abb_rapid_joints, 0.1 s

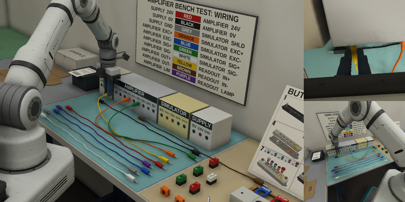R joints -4 49 82 0 49 31, 691 42 57, 0 0 -100, -47 -89 0, 11. Torso joints 539. Base. Camera -719 -658 700, 86 31 -40, 35 -94 4
MoveAbsJ [-3.8,48.9,81.9,0.1,49.0,31.5], vmax, fine, tool0;
g_MoveTo 10.8;
Set_torso [539.1];
Set_base [0.0,0.0,0.0];

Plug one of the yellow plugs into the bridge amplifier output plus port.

MoveAbsJ [-3.8,48.9,81.9,0.1,49.0,31.3], vmax, fine, tool0;
g_MoveTo 0.0;
Set_base [-0.2,0.0,0.0];
